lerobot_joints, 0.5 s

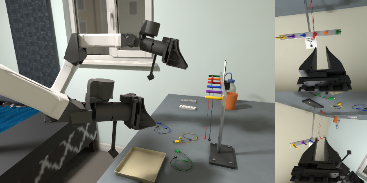R joints 38 43 83 -27 90 -3, 586 113 172, 78 61 -16, -62 78 -5, 24. L joints -5 34 57 14 76 -4, 693 317 330, 95 -16 -25, 17 99 0, 30. Camera 670 -456 446, -21 94 -28, 98 21 -2
{"right_j1.pos": 38.4, "right_j2.pos": 43.5, "right_j3.pos": 82.8, "right_j4.pos": -26.8, "right_j5.pos": 90.4, "right_j6.pos": -2.6, "right_grip.pos": 32, "left_j1.pos": -5.1, "left_j2.pos": 33.7, "left_j3.pos": 57.2, "left_j4.pos": 14.3, "left_j5.pos": 75.8, "left_j6.pos": -3.8, "left_grip.pos": 40}

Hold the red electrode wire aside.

{"done": true}
